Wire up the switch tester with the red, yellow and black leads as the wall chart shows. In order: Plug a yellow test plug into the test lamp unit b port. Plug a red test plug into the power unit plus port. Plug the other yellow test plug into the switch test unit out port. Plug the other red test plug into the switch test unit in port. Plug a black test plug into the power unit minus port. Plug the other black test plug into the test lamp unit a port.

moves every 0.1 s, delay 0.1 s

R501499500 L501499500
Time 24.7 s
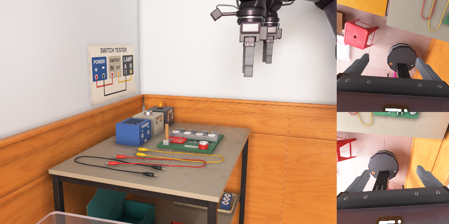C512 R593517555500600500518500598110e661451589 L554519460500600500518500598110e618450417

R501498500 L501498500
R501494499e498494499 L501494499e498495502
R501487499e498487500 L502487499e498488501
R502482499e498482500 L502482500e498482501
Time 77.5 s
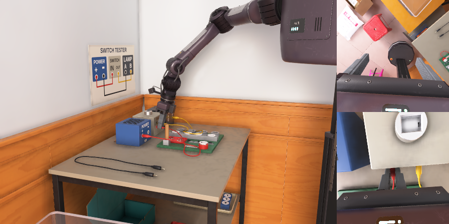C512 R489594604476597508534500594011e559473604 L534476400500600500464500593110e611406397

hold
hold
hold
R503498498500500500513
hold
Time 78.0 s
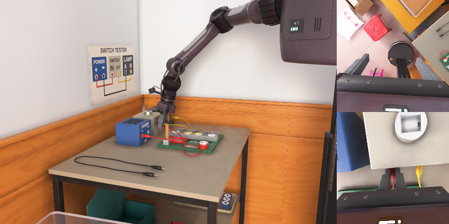C512 R489594604476597508534500594011e560473604 L534476400500600500464500593110e612406396

hold
hold
hold
hold
R501497500500500500510
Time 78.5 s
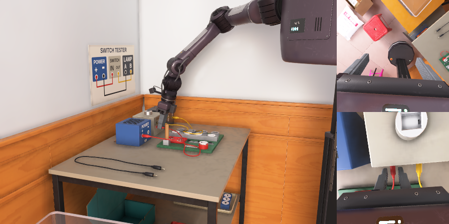C512 R490594604476597508534500594024e560473604 L535476400500600500464500593110e612406396

R502486499500499500500
R504472498501497501500
R504460492503490504500
R503455485505481506500e534492512
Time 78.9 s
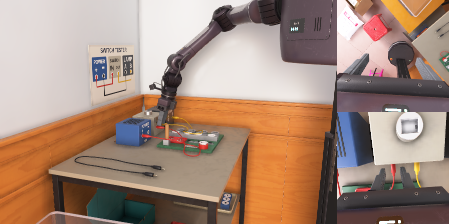C512 R491586603474596508530500596034e568469608 L534476400500600500464500593110e612406396

R501466474505473505500e524496508
R499480463505468503500e509499503
R497491458504467500500e496500499
R498498456503466498500
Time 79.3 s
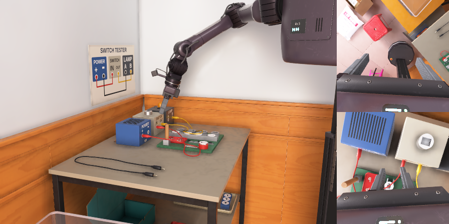C512 R491573593465594503494494600034e576468610 L535475400500600500464500593110e612406397

R498500455503466498500
R501500456503467498500
R501499456503467498500
R501499456503467498500
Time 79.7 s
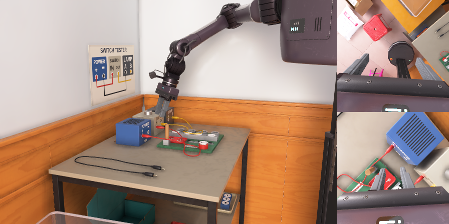C512 R490573573470595491445490583034e570469608 L534476400500600500464500593110e612406396

R500499456504467499500
R500500458504467499500
R500499458503467499500
R500499457504467499500
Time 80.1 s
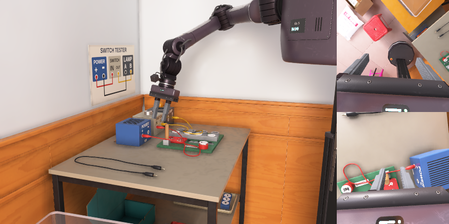C512 R490573552480596482408488538034e556472602 L535476400500600500464500593110e612406396

R500499458504467500500e468503480
R501499458504467500500e468501477
R501498458504467500500e468502474
R501499458504467500500e467502470
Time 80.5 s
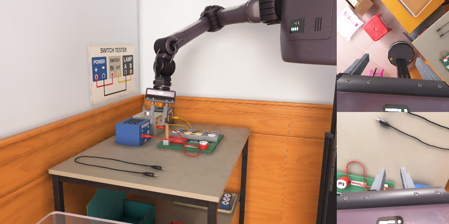C512 R490573533491598481402488487034e543473592 L535476400500600500464500593110e612406396

R500500459504467500500
R500502460504467499500
R501508461503467497500
R502517465503467496500
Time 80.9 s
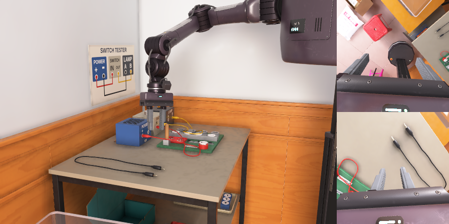C512 R490574515501599484421491440034e529474576 L534476400500600500464500593110e612406396

R503528472503470495500
R503535478503474494500
R502532487502483496500
R501523494500493499500
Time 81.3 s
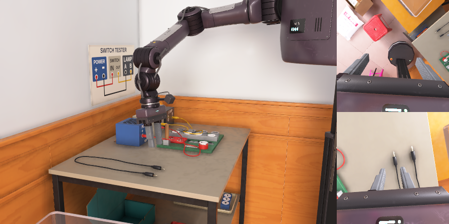C512 R490586504514599492450500413034e522479559 L535476400500600500464500593110e612406396

R502511498
R501502500
hold
hold
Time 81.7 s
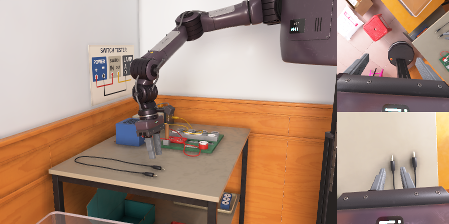C512 R490592502516598493456500410034e521482554 L535476400500600500464500593110e612406396

R502508499500503500500
R503516499500505500500e500508492
R503519500500505501500
R502518501500504501500
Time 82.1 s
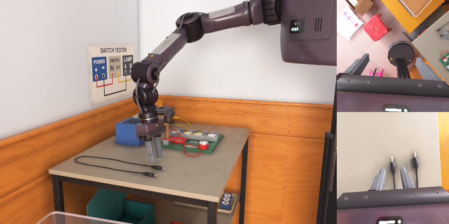C512 R491597502516598492452500412034e522485553 L535476400500600500464500593110e612406396

R502513500
R501508500
R501503500
hold
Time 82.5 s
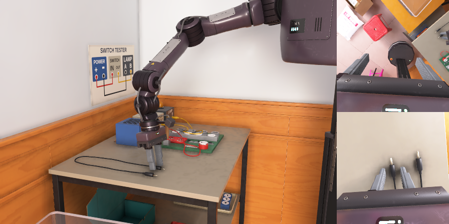C512 R491602502515599491449500414034e522488551 L535476400500600500464500593110e612406396

R501499500500500500466
hold
hold
R502499500
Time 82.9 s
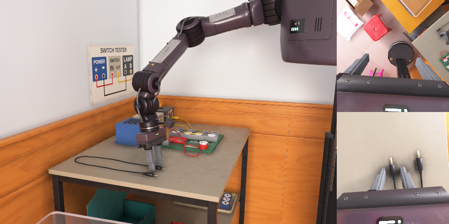C512 R491603502515598491449500414034e522488551 L535476400500600500464500593110e612406396

hold
hold
hold
hold
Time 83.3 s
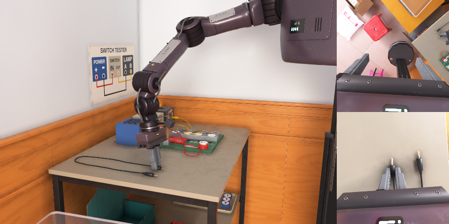C512 R491603502515598491449500414011e522488551 L535476400500600500464500593110e612406396

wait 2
R501487503500502500500
R501474507500506500500
R500467512500516500500
R501466515500526500500
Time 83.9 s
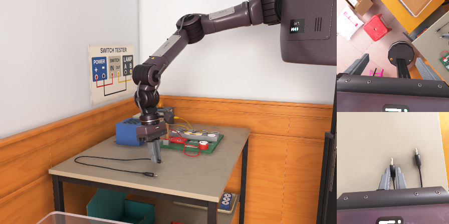C512 R491594505514599490439500421011e523483559 L535476400500600500464500593110e612406396

R500468516500531500500
R500471516500532501500
R499474516499532503500e516489532
R498477518498533506500
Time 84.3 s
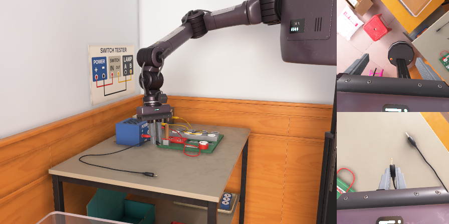C512 R490582511506599485412498453011e527480571 L535476400500600500464500593110e612406396

R498480522498533506500
R499484526497532505500
R500488529497532504500
R500492530497532503500
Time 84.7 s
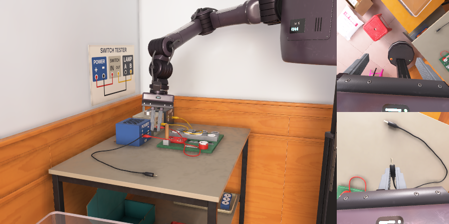C512 R489574522489598482401489502011e537476587 L535476400500600500464500593110e612406396

R500496530497532501500
R500498530497532500500
R500499531497532500500
R501499532497532500500
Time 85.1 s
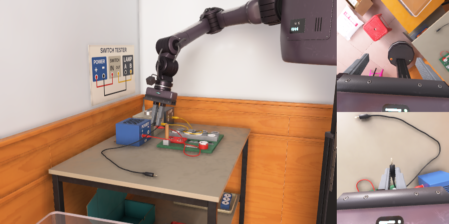C512 R488573536480597486414489550011e547475596 L535476400500600500464500593110e612406396

R501499531497532501500
R501498531497532501500
R502499532497532500500
R501499532497533500500
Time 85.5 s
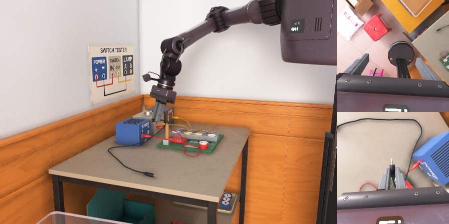C512 R488573550473596493449492585011e555473601 L535476400500600500464500593110e612406396

R501500532497533501500
R502502532497532500500
R502505531497532499500
R502511530497531497500
